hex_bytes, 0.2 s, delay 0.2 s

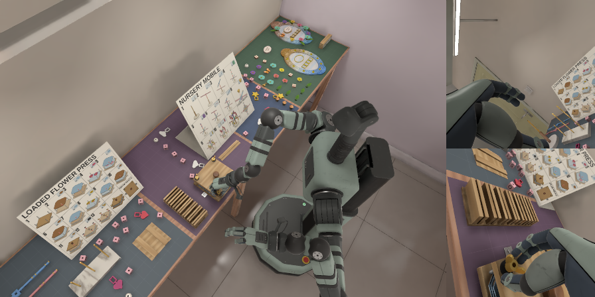R 34 1329 595, 0 100 0, -100 0 10, 24, tips 13 21 105, 20 58 105, 5 58 105, -8 34 55. L 84 1022 294, -70 71 9, 70 71 -8, 63, tips 12 -1 105, 20 -77 105, 5 -77 106, -8 -34 55. Base. Camera 1407, 4 84 54, 100 -4 0

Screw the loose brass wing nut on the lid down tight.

80780176D800800800B2E800800800800800800800800800800800800800800800800800800370800800800800800800800800800800800800800800800
